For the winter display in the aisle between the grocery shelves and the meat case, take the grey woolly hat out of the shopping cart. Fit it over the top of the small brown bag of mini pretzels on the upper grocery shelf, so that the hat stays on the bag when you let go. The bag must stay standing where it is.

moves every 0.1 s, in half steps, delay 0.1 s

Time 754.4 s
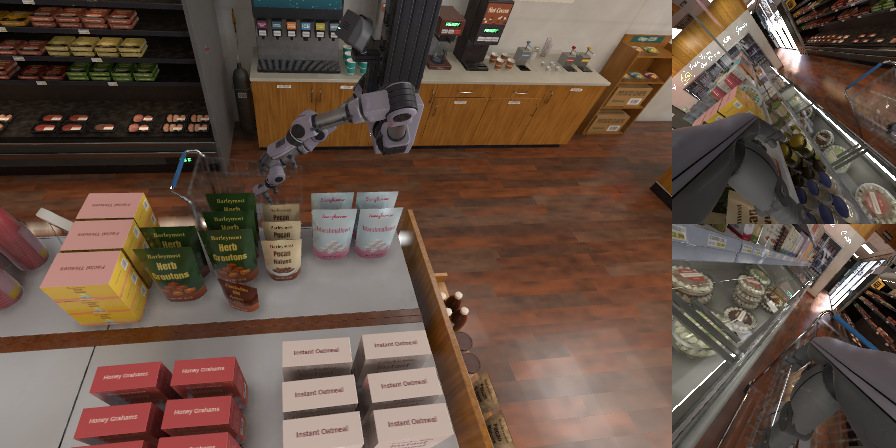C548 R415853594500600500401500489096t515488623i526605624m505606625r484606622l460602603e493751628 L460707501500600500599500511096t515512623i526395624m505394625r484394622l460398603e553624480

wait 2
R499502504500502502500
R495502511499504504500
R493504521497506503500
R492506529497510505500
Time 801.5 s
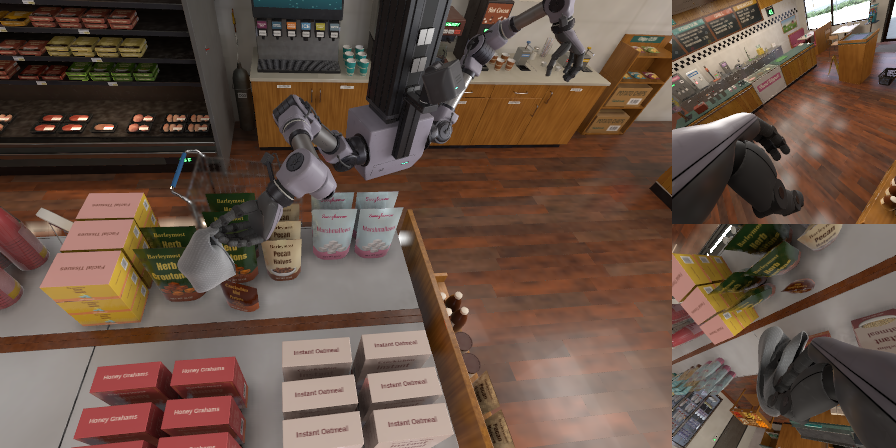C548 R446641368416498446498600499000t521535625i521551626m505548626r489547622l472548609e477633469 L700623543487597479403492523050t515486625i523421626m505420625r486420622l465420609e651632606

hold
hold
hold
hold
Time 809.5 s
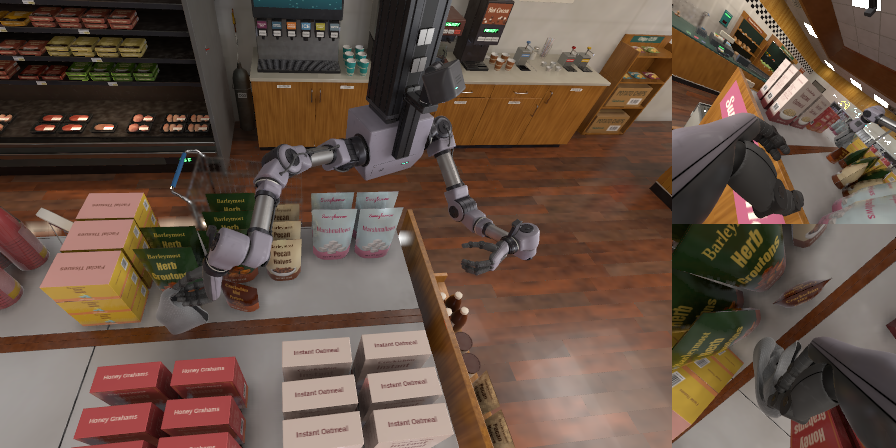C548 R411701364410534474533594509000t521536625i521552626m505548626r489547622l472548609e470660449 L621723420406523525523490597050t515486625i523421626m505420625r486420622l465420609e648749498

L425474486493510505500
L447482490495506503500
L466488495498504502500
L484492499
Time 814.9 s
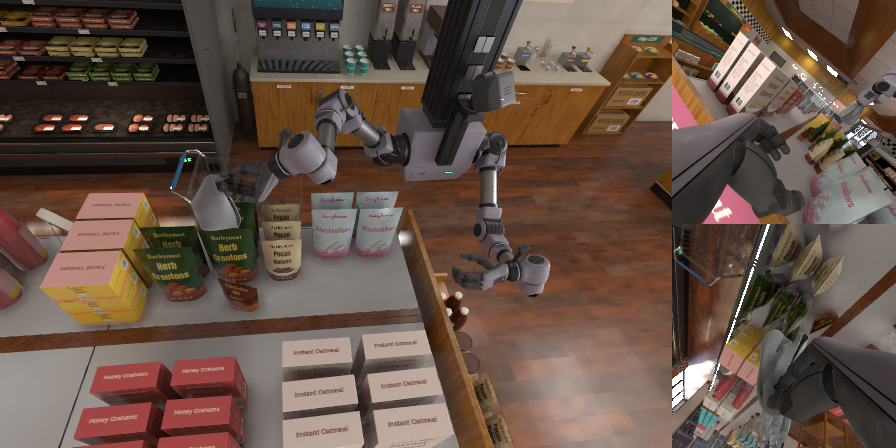C548 R441645414400500496500600500000t521535625i521552626m505547625r489547622l472548609e511636488 L614717405423521560560495580050t515486625i523421626m505420625r486420622l465420609e668746465

B531562438
B530560438
B528557442
B526553446
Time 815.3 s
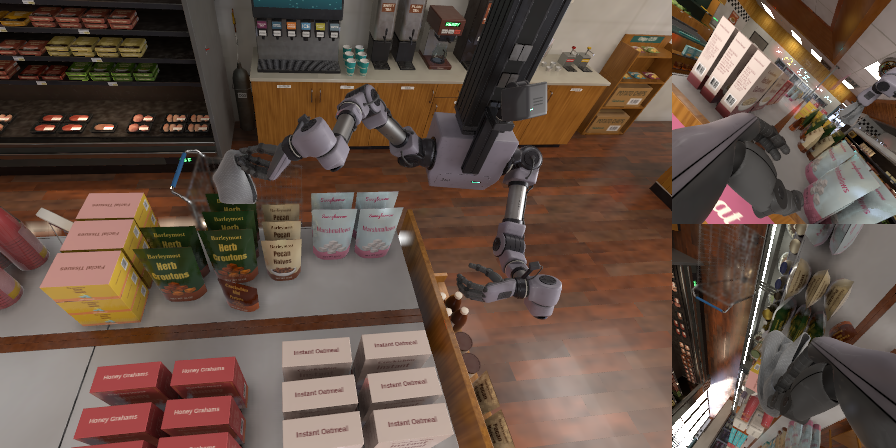C548 R449645438401500515500600500000t521535625i521552626m505547625r489547622l472548609e531636498 L617717397435521573574495567050t515486625i523421626m505420625r486420622l465420609e681746446

B523547453
B520541459
B516534466
B512527473
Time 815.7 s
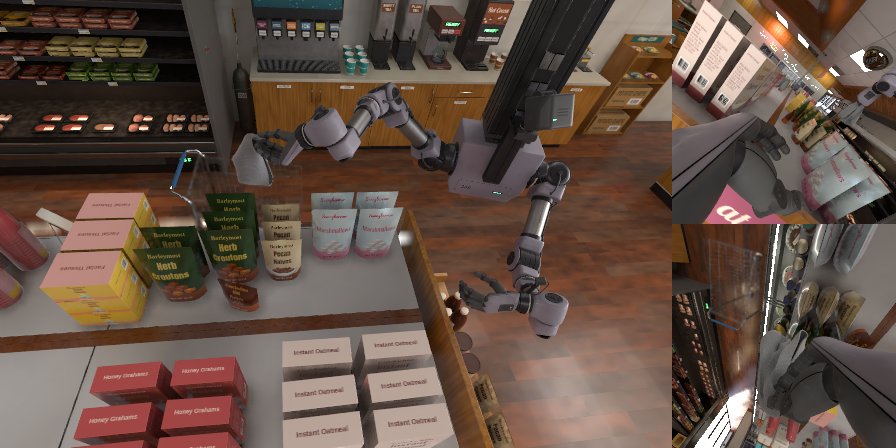C548 R457645456404500529500600500000t521535625i521552626m505547625r489547622l472548609e548636503 L617717390447521582583495555050t515486625i523421626m505420625r486420622l465420609e688746429

B508519481
B505511489
B502505495
B499505493
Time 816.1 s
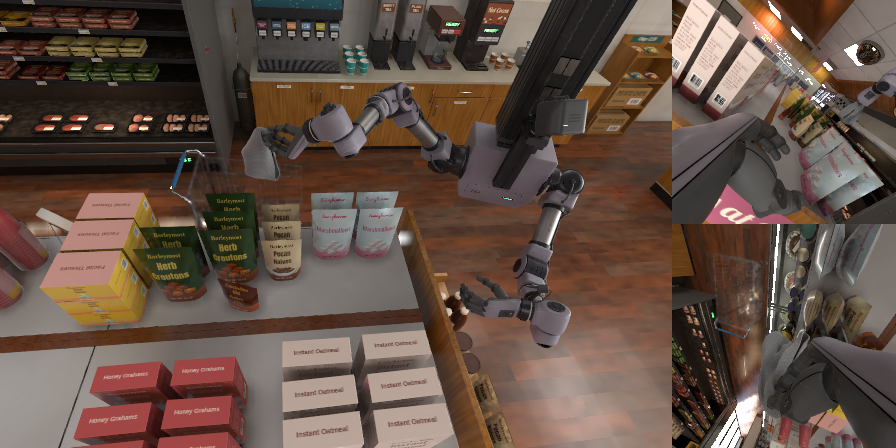C548 R462645463406500535500600500000t521535625i521552626m505547625r489547622l472548609e555636504 L618717388452521585586495550050t515486625i523421626m505420625r486420622l465420609e691746422

B498512486
B497521476
B497529467
B497536458
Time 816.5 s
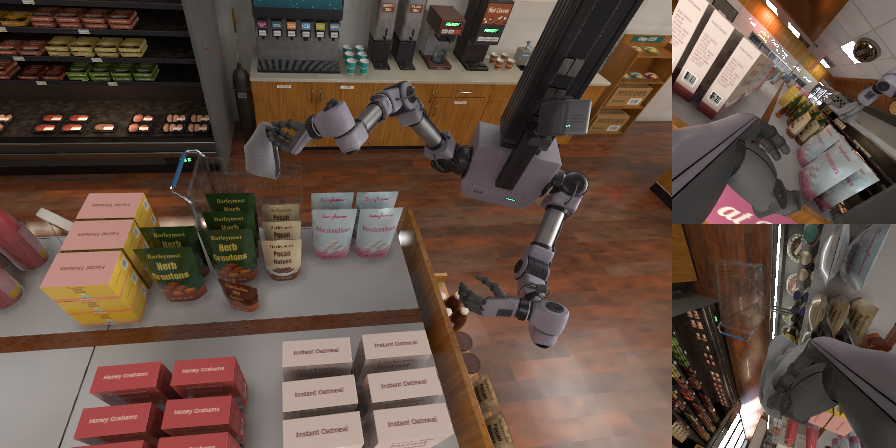C548 R465645470408500539500600500000t521535625i521552626m505547625r489547622l472548609e560636508 L617717389455521587588495547050t515486625i523421626m505420625r486420622l465420609e692746420

B497542451
B496548444
B496554436
B496558432
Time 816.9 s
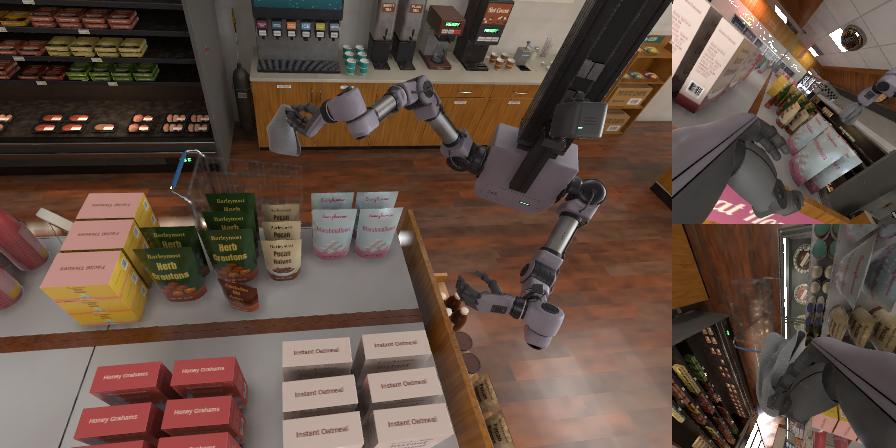C548 R478645497414500552500600500000t521535625i521552626m505547625r489547622l472548609e577636520 L618717395468521592594495534050t515486625i523421626m505420625r486420622l465420609e696746415

B496563426
B496565424
B496567421
B497569418
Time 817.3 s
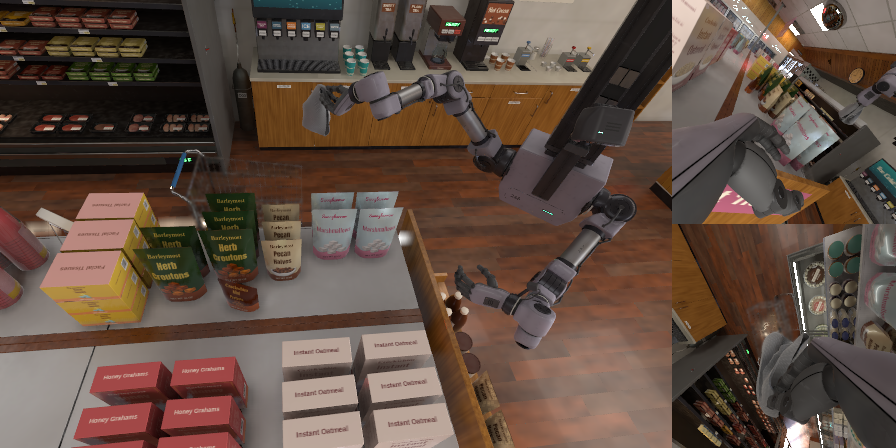C548 R506645532427500569500600500000t521535625i521552626m505547625r489547622l472548609e607636533 L620717402489521597599495513050t515486625i523421626m505420625r486420622l465420609e701746405

B497570418
B496572416
B496570418
B496568419
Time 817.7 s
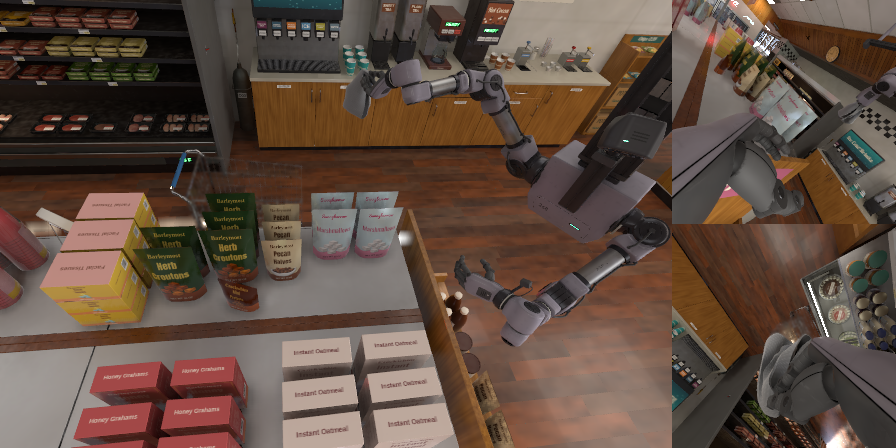C548 R545645564446500584501600500000t521535625i521551626m505547625r489547622l472548609e644636540 L624717410513521597599495488050t515486625i523421626m505420625r486420622l465420609e703746393

B497567421
B496562427
Rt500541478 B496558431
B496553437
